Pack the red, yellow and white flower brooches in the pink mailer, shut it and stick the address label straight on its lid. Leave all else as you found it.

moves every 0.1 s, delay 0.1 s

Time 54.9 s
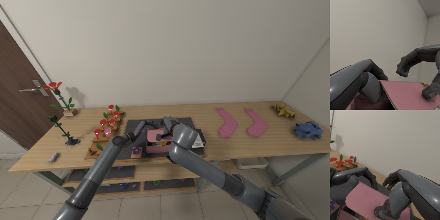C537 R499612351472592527493471595062t519508624i527586624m506586624r484586621e585612271 L487619363591536518497550413006t512471623i524451621m506446623r487443621e418620249

R507516519495500499500t498501500m500499500r500495500 L499501501510509500500
R503509518496500499500t500512500i500494500m500497500 L499501501512508500500
R501504512497500499500t500519499i499492500m500496500r500495500 L500501500509506500500i500506497r500502499
R500500505499500500500t500513500i500496501m500498500 Lt505471489i499511496m500512495
R500499502t500507500i500500501
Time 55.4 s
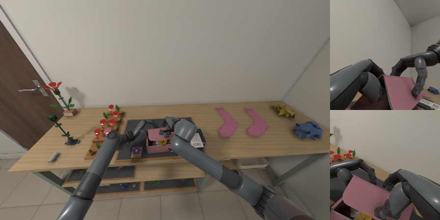C537 R501618357473594519493478597053t517511624i526579624m506583625r484581621e585611273 L486619363593534513487565425005t515468623i524446623m506446623r487446619e423621252

Rt499500500i500503500m500498500r500501500
Rt500499500i500498500m500499500r500499500 Lt504473490
Ri500495500m500495500r500495500 L501502499t504478493i499509497m500510496r500500501
Rt500501500m500495500 Lt503481494i500507498m500509496r500499501
Rt500501500i499495500m500495500r500495500 Lt503483495i500505498m500508496r500498501
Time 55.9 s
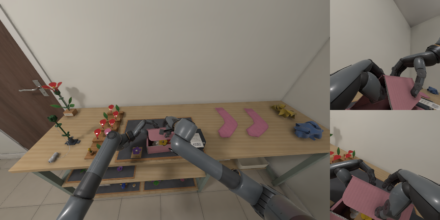C537 R501618358473594520493478597053t517509624i526577625m506580625r485578621e585611273 L486619363593533513487565425005t515469624i524447624m506447624r487446619e423621253

Ri499494500m500495500r500495500 Lt502485495r500499501
Rt500501500i499494500m500495500r500499500 Lt502486496i500504499m500507497
Ri499494500m500495500r500501500 Lt502487496
Rt500502500i499494500m500495500 Li500503499m500506497
Ri499494500m500495500
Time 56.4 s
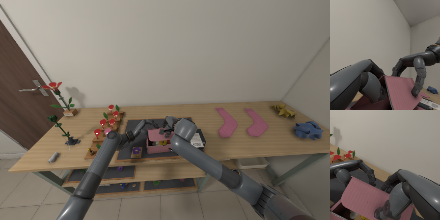C537 R501618358473594520493478597048t516506623i525569625m506572625r485575621e585611273 L486619363593534513487564425006t515470624i524447624m506447624r487445620e423620253

Ri500498499m500499500 Lt503488497
Rt501509500i500497499r500499500 Lm500506498
Rt501511500
Rt501511500i500497499m500499499 Lt502489497m500505498
Ri500496499m500497499r500499500 L500500499t501495499i500501500m500502499
L498500499t500501500i500499500m500500499
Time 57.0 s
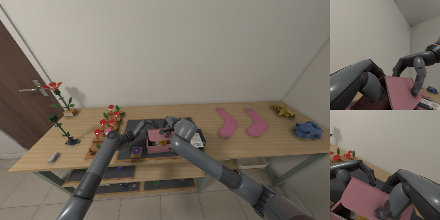C537 R501618358473594520493478597045t517508623i525566625m506572625r485575621e584611273 L486619363593534512487564425007t516470624i524447624m506447624r487445620e423620253

Rt500508500i500496499r500499500 L495500499499500501500m500499500r500499500
Rr500499500 L493500499499499501500t500502500i500499500m500499500r500498500
L483498497498499502500t500502500i500498500m500498500r500497500
L470496495497498504500t500504500i500496500m500497500r500495500
R500502499502500500500 L459495493496498506500t501508499i501487500m500491499r499488500
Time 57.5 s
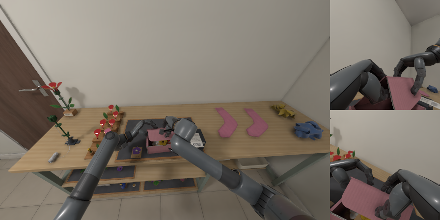C537 R501617358472594520493477597042t517509624i525565624m506571624r485574621e584611273 L482619362593536513486563423013t515473624i524444624m506444624r487443620e420620251

R501504497504500500500 L454494492496497507500t501502500i501491501m500492501r499494501e469488487
R501507495508500501500 L465495495498501509500t501496500i500503501m500504501r500504501e472485496
R501511492512500501500 L482497500501506512500t501495500i500504500m500504501r500504500
R502514491514500502500 L494498504502510514500i499507500m500506500r501506500
R502514492514500502500e507509472 L497499504503510515500i499507499m500506499r501506500
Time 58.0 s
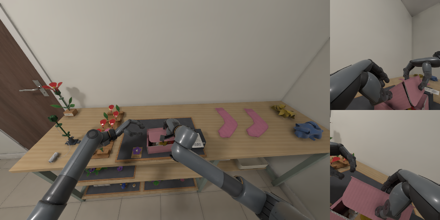C537 R502620356472591530493466594041t517510624i525566624m506571624r485574621e587613267 L464617359586550510476557421017t517474624i525440625m506441625r486440621e407614249

R502515493514500502500 L496499504503510515500r500505500
R501515493513500502500t500505500r500499500 L496499503503510515500i499507500m500506500r501506500
R495512489504498500500t500502500i500499500m500499500 L496499504503510515500t500495499i500502499m500500499r500505500
R489508484492496498500t500499500i500501500m500501500r500501500 L496499503503510514500t500498500i500501500m500501500r500501500
R490507485488496498500r500502500 L496499503503510514500t500494500i500501499m500501500r500502499
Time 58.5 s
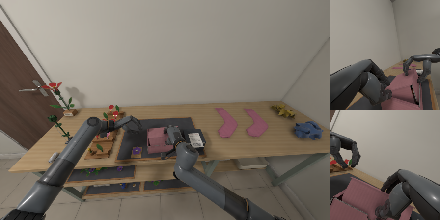C537 R501626352469582548493448585040t516511624i525565624m506571624r485573621e588617254 L462617361569572499447550432008t517473623i524448625m506448625r487447621e401606260

R495510491489497498500t500496500i500503500m500502500r500503500 L496499503503510515500t500495500
R499512496492499499500t500496500i500503500m500502500r500503500 L497499503503510515500t500494500r500501500
R500514498t500495500i500504500m500503500r500504500 L498499502502510515500t500494500
R500516499501500500500t500493500i501514500m500513500r499510500 L498499502502510515500t500495500
R500515500505500500500t500496500i501516500m500515500e500502490 L497498502503510514500t500495500
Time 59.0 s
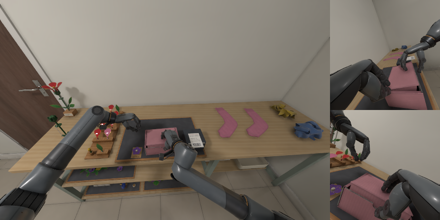C537 R499632347470590533489462592048t516507624i526569624m506574624r485577621e588616256 L459617362547588492423536447000t517465623i524448624m506449625r487448621e399598270

R500511501505500501500t501500500m500512500r499509500e501502493 L498499501502507510500t500495500
Rt500504500m500502500e500501496 Lt500495500
Rt500505500m500498500r500503500 L500500500500501501500t500496499i500502500m500501500
Rm500497500 Lt501493498i500505499m500502499
R500500500t500502500 Lt500497498i500504499m500501499
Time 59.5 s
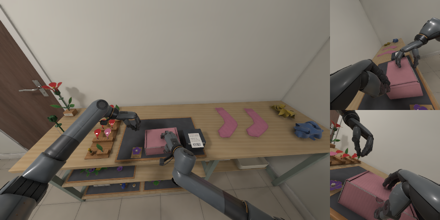C537 R499636347469587538489457590063t517506624i527584624m506587625r484588621e588617253 L458617362532594491414525456000t517460624i524447625m506449625r487448621e398593274

Rr500499500 L501500500t500497499
Rr500498500
R500497499m500499500r500497500 L500500500501502503500
R500491498 L499499501502506509500
R510489495503501499500t500505500i499494500m500495500r500495500 L498499501503509513500
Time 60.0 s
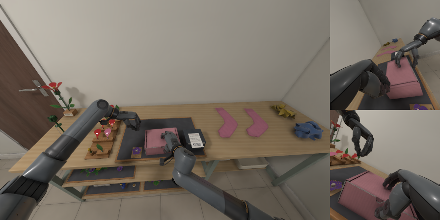C537 R499636347469587538489457590061t517508624i527585624m506586625r484587621e588617253 L458617362531595490413524457000t516460624i524449625m506449624r487448621e399593275

R526492492509503499500t500511500i499488500m500489500r501491500 L498499501503510515500
R537496488515505499500t500511500i499488500m500488500r501488500e517497459 L499499501502508512500
R539497486517505498500t500511500i499488500m500488500r501488500 L500498500
R536497485518505498500t500510500i500495500m500495500r501489500
R531498485518505498500t500504500i500495500m500495500r500495500e501497451
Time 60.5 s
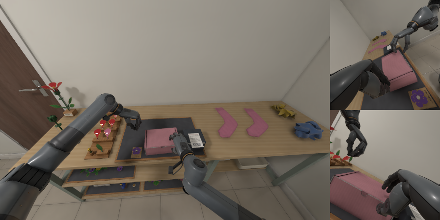C537 R512632343474579555493442581037t517519624i526572625m506573625r485574621e594616238 L457617363510599492405507470000t516460624i524449625m506449624r487448621e399588281

R527501483517505497500t500503500m500496500r500496500e502493459
R526503483517505497500m500498500e509488471
R527506484517505498500t501510498i500495499m500497499e518484485
R528507485517505499500t500503500i500499500m500499500
R529506489517505499500t501508498i500496499m500497499
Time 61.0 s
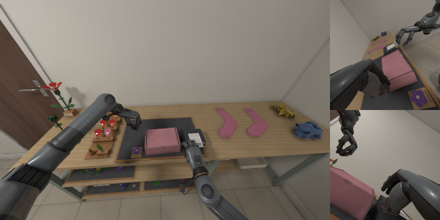C537 R528631335483559579497420559025t517526624i525566624m506568625r486567621e599611220 L457617363510599492405507470000t516460624i524449625m506449624r487448621e400588281

R529506494517504498500t500497501i500502501m500500501
R529507496517504498500m500501500
R529509496516504498500
R522508496512504499500i500501500
R510504498
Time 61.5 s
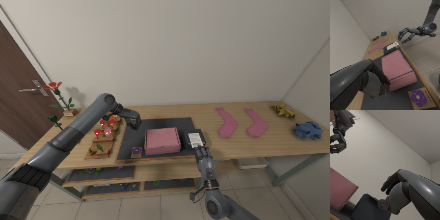C537 R544634331492532594498405532023t517527624i525566625m506567624r486567621e606605222 L457617363510599492405507470000t516460624i524449625m506449624r487448621e400588280

hold
R500500500
hold
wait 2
L501500499
hold
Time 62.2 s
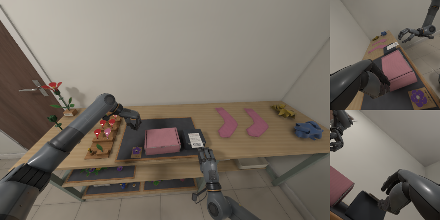C537 R547635331494528596499404528024t517527624i525567625m506567624r486567621e606605222 L457617363510599492405507470000t516460624i524449625m506449624r487448621e400588280

hold
hold
R500499513t500506500i500495500m500495500r500495500
R500499524
R499499524t500506500i499495500r500495500
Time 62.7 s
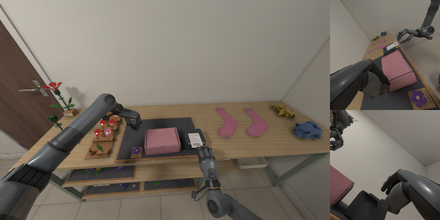C537 R547635335494528596499404527019t517529624i525565625m506565624r486565621e606606224 L457617363510599492405507470000t516460624i524449625m506449624r487448621e400588281

R499499518t500506500i499494500m500495500r500495500
R500499509t500505500i499495500m500495500r500495500
Rt500505500i499494500m500495500r500495500 L500499499
Rt500506500i499494500m500495500r500495500
R500500500t500506500i499494500m500495500r500495500
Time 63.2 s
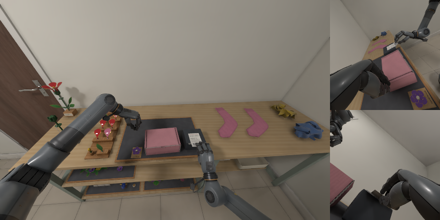C537 R547634341494528596499404528004t517537624i524557625m506558625r486558621e604608229 L457617362510599492405507470000t516460624i524449625m506449624r487448621e400588280

Rm500495500r500495500
R500497500t500502499i500497499m500499500r500494500
R500494500t501508497i500495498m500500499r500494500
R500488500t502515494i499492496m500498498r500497499
R500483500t502518493i499491496m500497498r500496498
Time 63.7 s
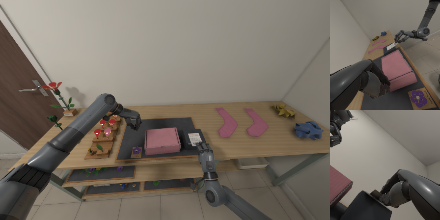C537 R547633341494528596499404528000t517540624i524553625m506555624r487550622e605607228 L457617362510599492405507470000t516460624i524449625m506449624r487448621e400588280

R499478499500500499500t502516494m500496498r500497499
R498473499501500498500i499490496m500495498r500499499e504495493
R492467501501499497500r500499500
R483465504500499496500
R469477507500499496500
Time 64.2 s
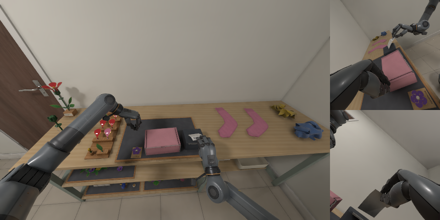C537 R545618341494528596495404527000t517542623i524553625m506555624r487547620e607605226 L457617362510599492405507470000t516460624i524449625m506449624r487448621e399588280

R458492509501500496500
R453501510501500496500
R452504510500499496500
R453505510500499497500e465522517
R453504510500499497500e463519517
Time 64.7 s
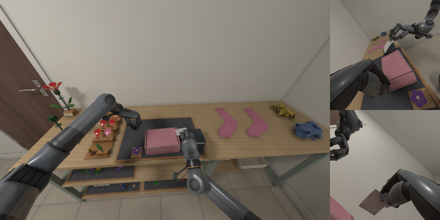C537 R521615347496527596487404527000t517542623i524553625m506555624r487547620e594616233 L457617362510599492405507470000t516460624i524449625m506449624r487448621e400588280

R453504510500499496500e464516518
R453504510500499496500e465512518
R461504508500499497500e471509515
R471504506 L502500500
R486511502499499499500 L514502499
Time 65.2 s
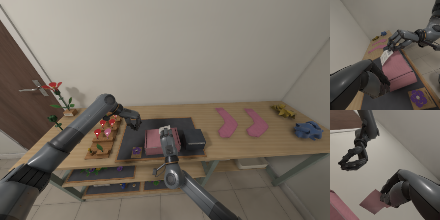C537 R498617352496527596481405526000t517542623i524553625m506555624r487547620e575624242 L457617362510599492405507470000t516460624i524449625m506449624r487448621e400588280

R497519499497499499500 L527504498501501500500
R502521497494500499500 L534506498
R502518496492500500500 L534506498
R501516495490500499500 L532505498
R500514496490500499500 L530505498500501500500
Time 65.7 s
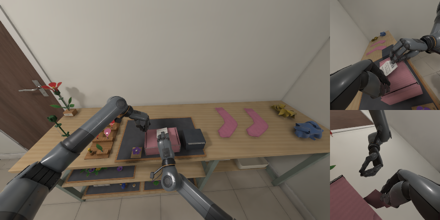C537 R495627351496536593480408534000t517542623i524553625m506555624r487547620e572625242 L471619362510599492405507471000t516460624i524449625m506449624r487448621e404590283

R500508497494500499500 L519503499
hold
R500500500
hold
hold
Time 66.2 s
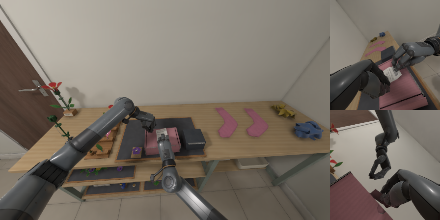C537 R496630350497543590479411541000t517542623i524553625m506555624r487547620e571625238 L478620361509599492404507472000t516460624i524449625m506449624r487448621e408591285

hold
R500500497499502500500 L517501503
R499500495499504500500 L534502506
R499500496500504500500 L541502507
L538503507
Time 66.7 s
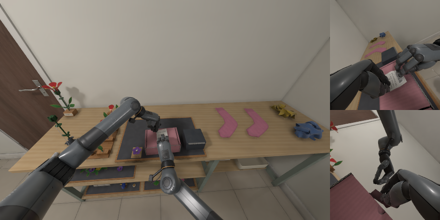C537 R495630348500543590480412543000t517542623i524553625m506555624r487547620e569626237 L487621363510599491404507472000t516460624i524449625m506449624r487448621e413591288

L524510504
L508518501
L499520500
R499501500 L499517500
R500501502 L500514499
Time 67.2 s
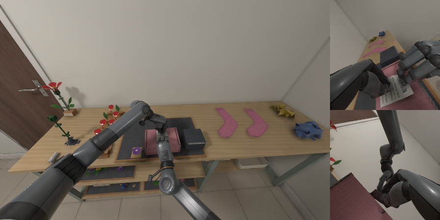C537 R495630348501543590481412542000t517542623i524553625m506555624r487547620e568626236 L495628365510599491404507471000t516460624i524449625m506449624r487448621e420593291

R501501503t502511496i499492497m500496498 L501511499
R500500503t501504499i500497499m500499500 L500508500
R499499502t500499500i500500499m500501500 Lt501494498i500504499m500501500
Rt500499500i500501500m500502500r500501500 L499507500t502488495i499507497m500502499
R500499502t500498500i500502500m500503500r500502500 Lt502484494i499509496m500503499
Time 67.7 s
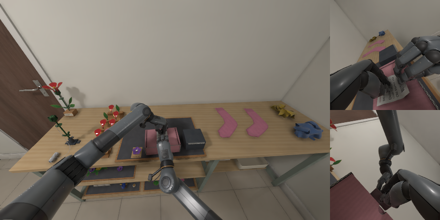C537 R495630350501543590481411542000t517540624i524554625m506555624r487547620e568626238 L496631365510599492404507472000t516460623i524449625m506450623r487448621e420594291

R500498502t500498500i500502500m500504500r500504500 Lm500503499
R500497501t500494499i501506499m500506500r500505500
R500497500t500492499i501508500m500507500r499514501
R500498498t500492498m500504500r499512500
R501499496i500503500r499509500
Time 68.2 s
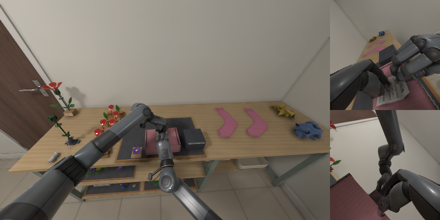C537 R495629350501543590480412542015t517531624i525561625m506562624r487557621e568626238 L496631365510599492404507472000t516458623i524449624m506451623r487449621e420594290

R501499493t499498499
R501499489t498501499
R501499486t498503499e502499487
R501498485t498505499e503499485
R501498484t499506499e504499486
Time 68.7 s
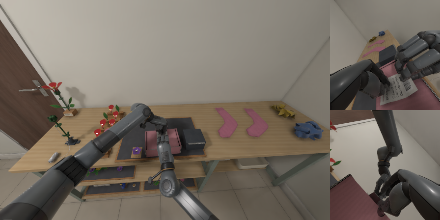C537 R496629345501543590481411542022t517525623i525563624m506563624r486563621e568626234 L496631365510599492404507472000t516458623i524449625m506451623r487449621e420594290

R501498488t499507499e503499490
Rt499507499e501499494
R500499498t499507499
hold
Rt500506499 L498506498t502484494i499511496m500503499
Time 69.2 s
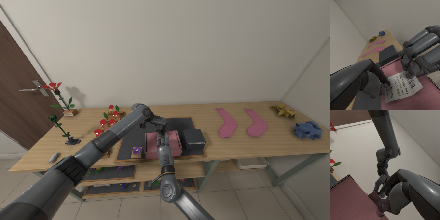C537 R496629342501543590481411542017t516530623i525563624m506563624r486563621e570625231 L496631365510599492404507472000t517457623i524449625m506451623r487448621e420594290

L499506488t503479490i499514494m500505498
Rt500504500 L500507478500499500500t504478490i499515493e486508487
R500500497t500499501 L500507481
R500500495t500497501
R501501495t500496500
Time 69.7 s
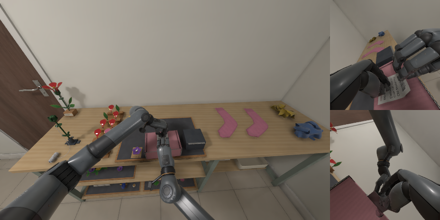C537 R496628341501543590481411542013t516534623i525563624m506563624r486563621e570625231 L496631359510599494405508471000t516456622i524449624m506451623r487449621e416596287

R501501496
R501500497
hold
Lt504478490
hold
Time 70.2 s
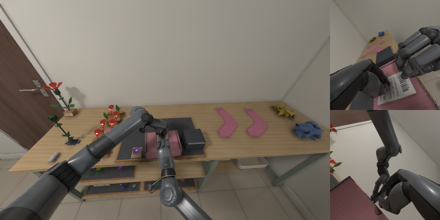C537 R496628339501543590481411542016t516530623i525563624m506563624r486563621e570625229 L496631359510599494405508471000t516457622i524449624m506451623r487449621e416596287

hold
hold
R500501502
hold
hold
hold
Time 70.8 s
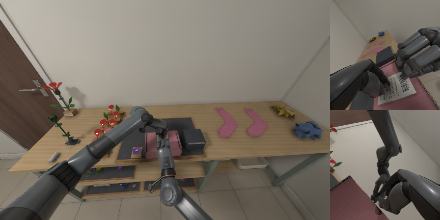C537 R496629339501543590481412542016t516530623i525563624m506563624r486563621e570625229 L496631359510599494405508471000t516457622i524449624m506451623r487449621e416596287

R503494483 L500501492
R507487467t501496500i500504500m500504500r500504500 L501497485
R514480464t501491500i501510500m500510500r499510500 L502496472
R520475469t500486500i501515500m500514500r499514500 L504497465
R524473473t500486500i501514500m500514500r499514500e522484471 L503504473m500506497
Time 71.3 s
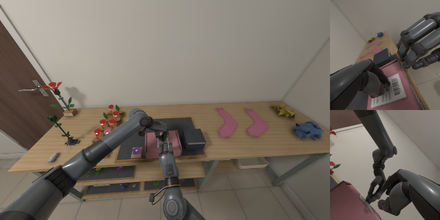C537 R501622327500543590481412543027t517525623i526569624m506569624r485569621e575623220 L497630350510599493405507471000t516456622i524449625m506450624r487448621e413598283

R523474478e520484473 L501508488
R515484488e513490485 L501507497
Re505496495 L500504500499501500500
Lt503485494i499511496m500503499
Lt502494497i500505498m500500501
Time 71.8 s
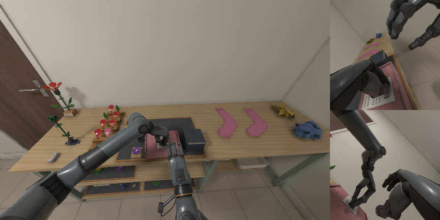C537 R509614319500543590481412543051t517513623i527580624m506580624r484580621e583617210 L497632346510599493405507471000t516456622i524449625m506451623r487449621e411600279

R501499500t500498500i500502500m500502500r500502500 L499501499t501499499i500502499m500498501
R509494495t500492500i501508500m500508500r499508500 L496487499t500512502i501489503m500485505r499492503
R518489490t500487500i501513500m500513500r499513500 L491473498t499534503i503463503m500465506r497469505
R521486488t500483500i502517500m500517500r499517500 L481468496t497550500i505449499m500448502r495449500
R520486488t501486500i501514500m500518500r499514500 L471474493t500545498i504459496m500460499r496456498
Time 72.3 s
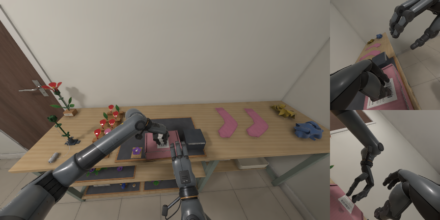C537 R514611316501543590481412543069t517504623i527590625m506590624r484590621e587614207 L494624344510599492404507471032t516476626i526427629m506429629r486431625e409598279

R511491493t500486499i501511500m500514500r499513500 L465478493t501528496i503474495r497473496
R503497498r499508500 L464479494499500500500t502512497m500489497r499489497
Ri500505499r500505500 L465479494
Rr500502500 L468480494i500498499m500496498
Rm500501500 L480488495t501500500i500499500
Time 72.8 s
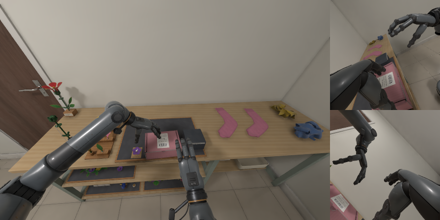C537 R518608314501543590481412543096t517488622i529605624m506606625r482606621e592609204 L476612341510599492404507471096t516514622i529395624m506393626r482393621e398593273

Rr500501500
hold
hold
hold
hold
